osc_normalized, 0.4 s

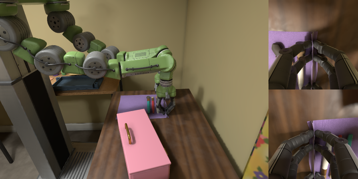R 664 -58 16, 1 1 -100, -100 -5 -1, 0, tips 18 -5 147, 18 10 147, -18 8 147, -18 -7 147. L 656 90 16, 0 -1 -100, 100 5 0, 0, tips 18 6 147, 18 -10 147, -18 -7 147, -18 7 147. Base. Camera 607 -757 512, -12 88 -47, 99 10 -7

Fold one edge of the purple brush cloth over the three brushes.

[-0.020, 0.003, 0.064, 0.000, 0.000, 0.000, 1.00, 0.000, 0.000, 0.000, 0.000, 0.000, 0.000, 0.000, 0.000, 0.000, 0.000, 0.000, 0.000, -0.016, -0.002, 0.064, 0.000, 0.000, 0.000, 1.00, 0.000, 0.000, 0.000, 0.000, 0.000, 0.000, 0.000, 0.000, 0.000, 0.000, 0.000, 0.000, 0.000, 0.000, 0.000]
